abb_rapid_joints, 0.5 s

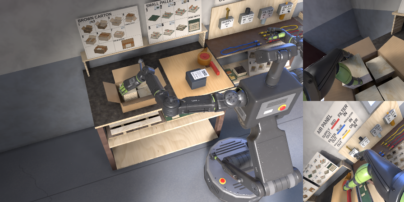R joints 4 52 26 129 -111 55 -88, 465 -298 321, 52 84 -15, 84 -54 -9, 96, tips 15 -12 123, 21 106 124, 4 106 125, -13 107 122, -28 104 102. L joints 116 83 -117 80 -130 74 -82, 459 692 173, 29 9 -95, -1 -100 -10, 84, tips 15 0 125, 21 -101 126, 3 -97 126, -13 -97 122, -28 -100 105. Torso joints 331. Base. Camera -742 839 1481, 62 -15 -77, -30 -95 -6
T_ROB_R: MoveAbsJ [4.0,52.3,26.5,128.9,-111.4,55.0,-88.5], vmax, fine, tool0;
T_ROB_R: g_MoveTo 96.0;
T_ROB_R: Set_thumb [14.9,-11.9,123.1];
T_ROB_R: Set_index [21.1,105.6,124.2];
T_ROB_R: Set_middle [3.9,106.2,125.3];
T_ROB_R: Set_ring [-12.6,106.7,121.6];
T_ROB_R: Set_little [-28.2,104.4,102.2];
T_ROB_L: MoveAbsJ [116.1,82.7,-116.9,80.1,-130.0,73.8,-82.5], vmax, fine, tool0;
T_ROB_L: g_MoveTo 84.1;
T_ROB_L: Set_thumb [15.5,-0.1,124.7];
T_ROB_L: Set_index [20.8,-101.2,125.5];
T_ROB_L: Set_middle [3.4,-97.1,125.6];
T_ROB_L: Set_ring [-13.0,-97.2,122.0];
T_ROB_L: Set_little [-27.8,-99.8,104.7];
Set_torso [331.0];
Set_base [0.0,0.0,0.0];

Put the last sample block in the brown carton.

T_ROB_R: MoveAbsJ [3.9,52.3,26.6,128.9,-111.3,55.0,-88.5], vmax, fine, tool0;
T_ROB_L: MoveAbsJ [111.6,80.9,-118.3,78.1,-129.3,70.6,-80.1], vmax, fine, tool0;
T_ROB_L: g_MoveTo 69.0;
T_ROB_L: Set_thumb [18.3,-51.1,115.6];
T_ROB_L: Set_index [20.0,-80.1,128.6];
T_ROB_L: Set_middle [4.3,-84.2,124.7];
T_ROB_L: Set_ring [-12.7,-91.6,122.7];
T_ROB_L: Set_little [-27.9,-99.6,104.8];
